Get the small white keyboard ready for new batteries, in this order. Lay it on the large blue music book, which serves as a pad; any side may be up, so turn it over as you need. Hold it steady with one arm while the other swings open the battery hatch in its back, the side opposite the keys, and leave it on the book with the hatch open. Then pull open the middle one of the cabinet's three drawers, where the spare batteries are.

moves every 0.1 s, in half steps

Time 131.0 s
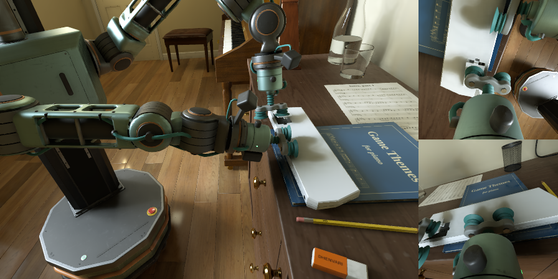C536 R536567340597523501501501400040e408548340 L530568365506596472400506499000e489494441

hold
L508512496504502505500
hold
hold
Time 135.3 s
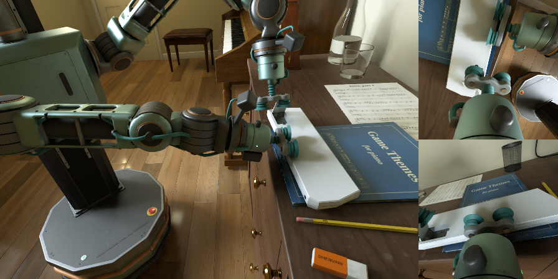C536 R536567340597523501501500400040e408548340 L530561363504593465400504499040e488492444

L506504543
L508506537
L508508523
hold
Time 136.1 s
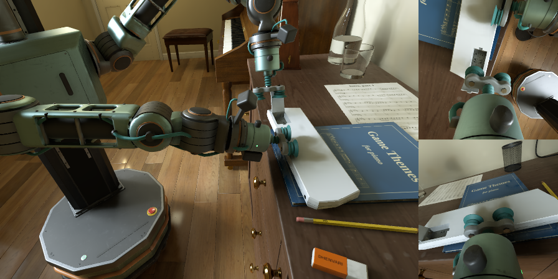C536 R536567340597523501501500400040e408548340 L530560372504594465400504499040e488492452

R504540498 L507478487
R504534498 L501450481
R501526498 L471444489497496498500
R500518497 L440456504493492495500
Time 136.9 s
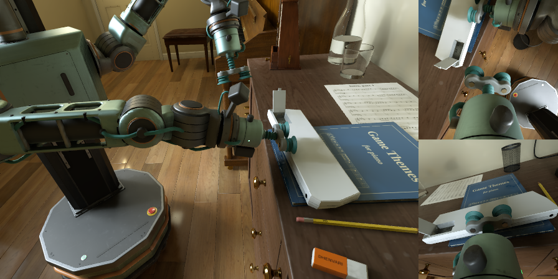C536 R531562340597525501501500400040e402543328 L508550375516589457401511487040e482486469

R422442503 L440572533482480487500e530554554
R426448504 L467594528480480486500e535556530
R443460504 L490604520482482487500e535550510
R459468503 L506604512482482487500e537550490
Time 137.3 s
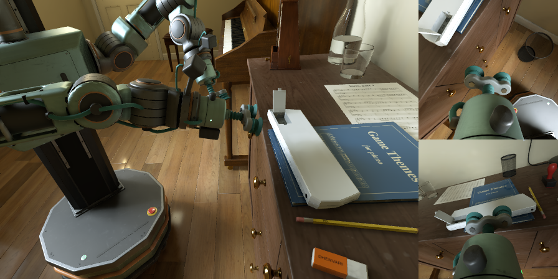C536 R516551340597525501501500400040e391534313 L499568381531580449406518470040e488497477

R477482501 L520604502483482486500e542554476
L530604497485482487500e543560467
L526606499484484488500
R500502500 L517606504484484488500
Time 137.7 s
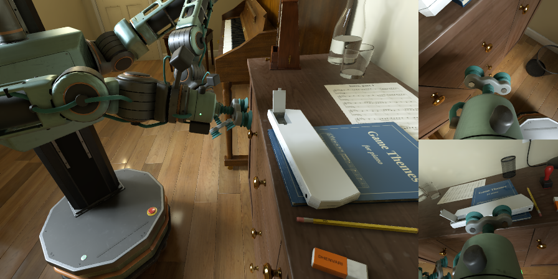C536 R513549340597525501501500400040e389533311 L503588381544571445412521457040e497511471

L502606514482482487500
L493600520482482487500
L492570519488488489500e521600522
L495536514493492493500e509572529
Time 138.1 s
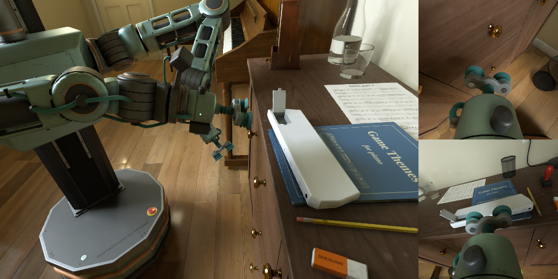C536 R513549340597525501501500400040e389533311 L503610385557560444421523444040e504530470

L491520506493496495500e502560531
L489518505493496495500e500562527
L490520503493496495500e500560510
L494518505493496495500e504562498
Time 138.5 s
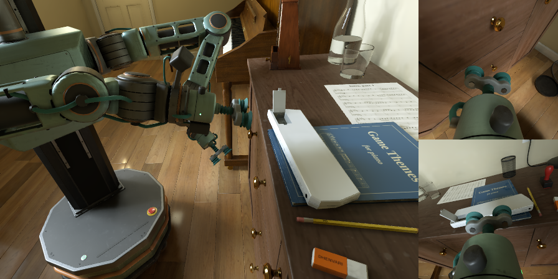C536 R513549340597525501501500400040e389533311 L501616387562555444425523438040e505543474

L495514504493496495500e505566479
L498514506493496495500
L495518504492496497500e499590460
L492518497491496496500e485612490
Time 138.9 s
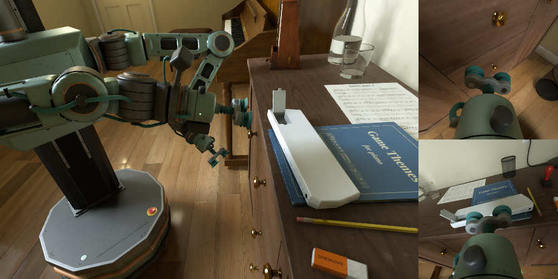C536 R513549340597525501501500400040e389533311 L499619389565552445427522435040e505558469

L500516503492494494500e468618524
L504514505493494493500e458612539
L498514503492494494500e451604541
L501516508495492494500e445596546
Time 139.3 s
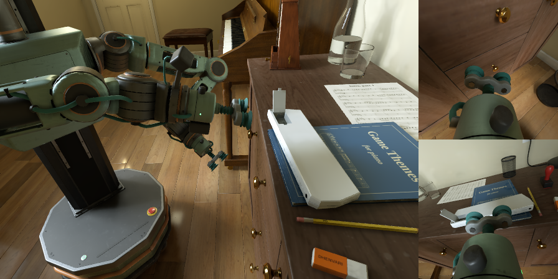C536 R513549340597525501501500400040e389533311 L499623389569547445431521431040e497582475

L503516512495492494500e446576538
L501514508495494494500e454562526
L500518507492492494500e454558519
L505538506487486491500e439574510
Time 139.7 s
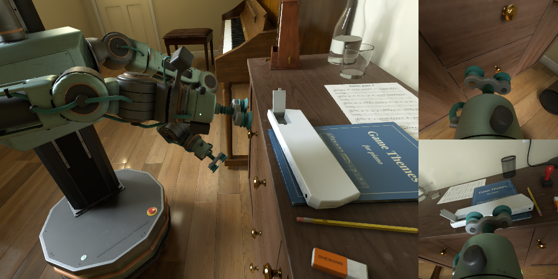C536 R513549340597525501501500400040e389533311 L499626391573543447435521427040e486596482

L510558507480478486500e422590503
L510568507477474481500e413590494
L510570507477474481500e413580487
L511570505476476483500e417570478
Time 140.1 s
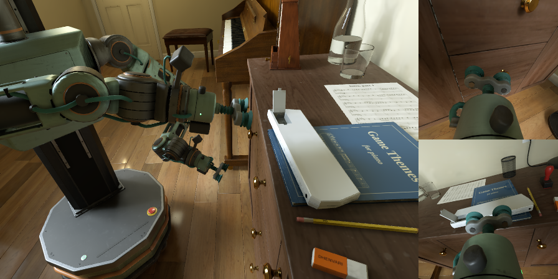C536 R513549340597525501501500400040e389533311 L502640393587525457452516414040e469614481

L511570505476476483500e419564469
L511568505477474484500e420560457
L509564504479476485500e421554449
L508554503482480487500e433542450
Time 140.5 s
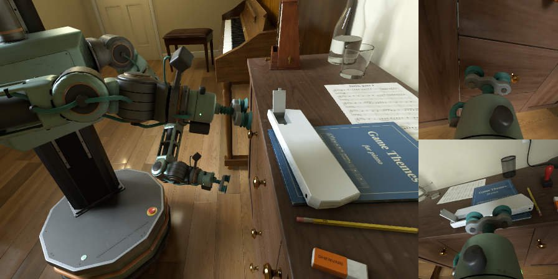C536 R513549340597525501501500400040e389533311 L505655395595507471471505405040e452627473

L506540502485486490500e450528457
L502522501492492494500
hold
hold
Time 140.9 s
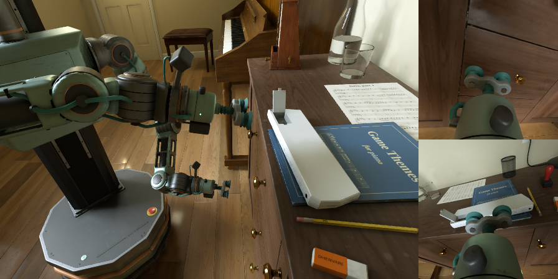C536 R513549340597525501501500400040e389533311 L505660396597500477477500403040e445631467

hold
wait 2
L497498500
L496494502
L495494504
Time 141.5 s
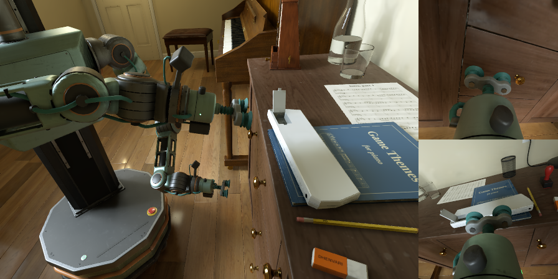C536 R513549340597525501501500400040e389533311 L505659396597500477477500403040e445631468

L496496502
hold
hold
L523498499e499500502
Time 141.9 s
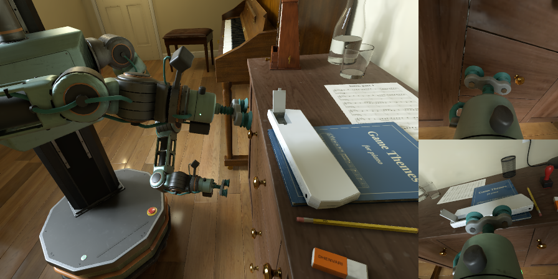C536 R513549340597525501501500400040e389533311 L505659396597500477477500403040e445631468

L550496499e509496501
L570496498
L580494498500500500460
L577494499
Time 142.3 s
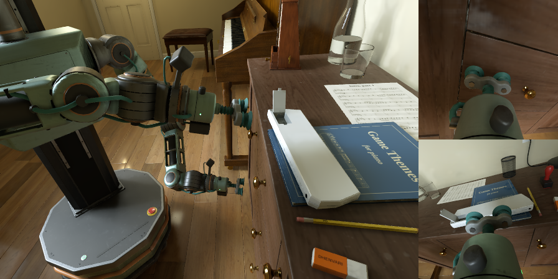C536 R513549340597525501501500400040e389533311 L520658396597500478478500403040e450629467

L563496498
L546496498
L531498498
L525500496e523492492
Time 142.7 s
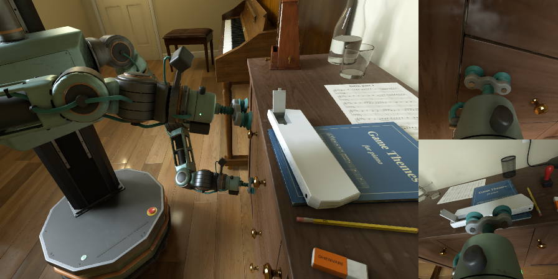C536 R513549340597525501501500400040e389533311 L530658395597500478478500403000e455627466

L523500495e524490490
L516498499
hold
hold
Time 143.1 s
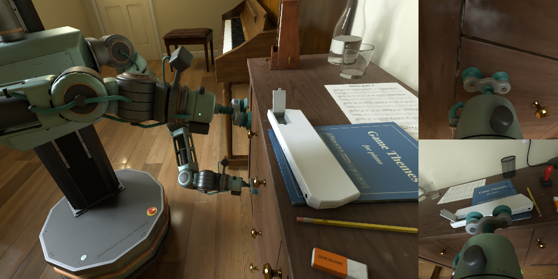C536 R512549340597525501501500400040e389533311 L531658395597500477477500403000e458626464

hold
L479500502
L449498506
L417498507
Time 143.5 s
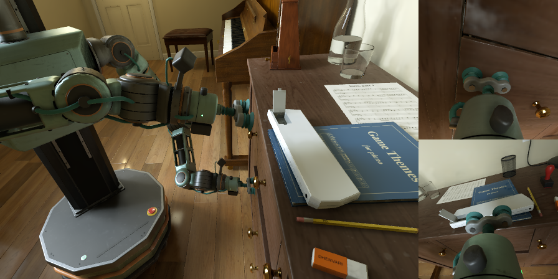C536 R513550340597525501501500400040e389533311 L526658395597500477477500403000e457626465

L394500508
L395500509e428526518
L404498507e410528519
L404498507e405524516
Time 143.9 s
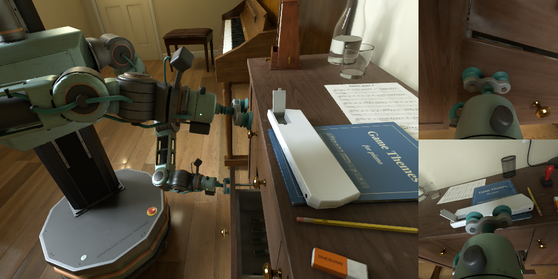C536 R513549340597525501501500400040e389533311 L505658397597500477477501403000e443631469

L401498508e407520513
L399498507e406514511
L402498506e403510509
L403498505e391504508
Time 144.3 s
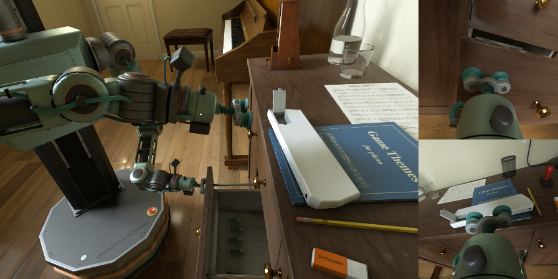C536 R513549340597525501501500400040e389533311 L484658398597500477477501403000e423634473

L402498506e395498506
L400498505e400492502
L403498505497498500500e408488501
L419498503e428488498
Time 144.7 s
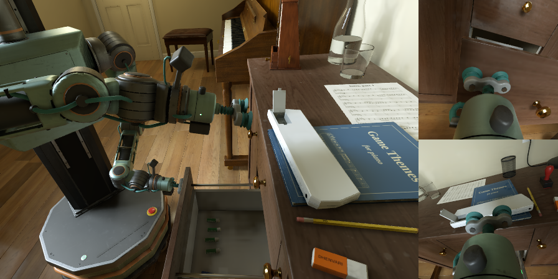C536 R513549340597525501501500400040e389533311 L464658400597500477477501403000e403632474

L438498500497498500530e444488497
L467498498e463492496
hold
hold
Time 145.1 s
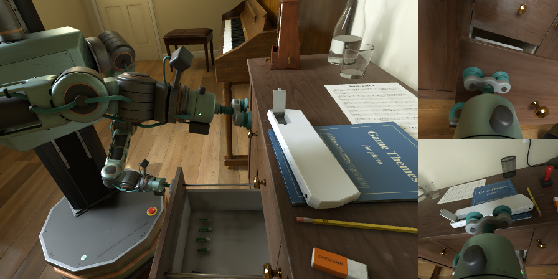C536 R513549340597525501501500400040e389533311 L458658400597500478478500403040e395631474

L500500500
hold
hold
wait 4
L480494508
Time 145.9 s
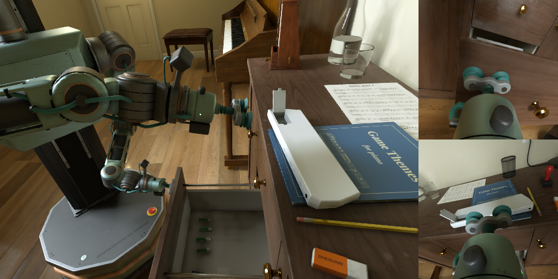C536 R513549340597525501501500400040e389533311 L457657400598500478478500402040e395631474

L460488511e463484513
L453486511e449480513
L460488508e459482510
L477492505
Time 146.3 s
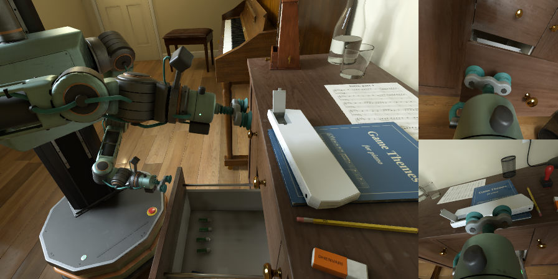C536 R513549340597525501501500400040e389533311 L448655402598500478478500402040e386627476

hold
hold
hold
hold
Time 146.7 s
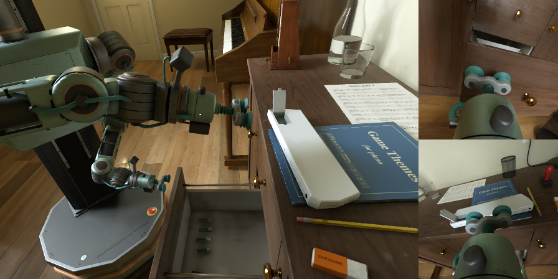C536 R513549340597525501501500400040e389533311 L448655402598500478478500402040e386627476

hold
hold
hold
hold
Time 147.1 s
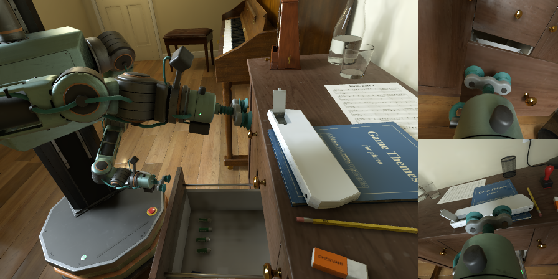C536 R513549340597525501501500400040e389533311 L448655402598500478478500402040e386627476

done
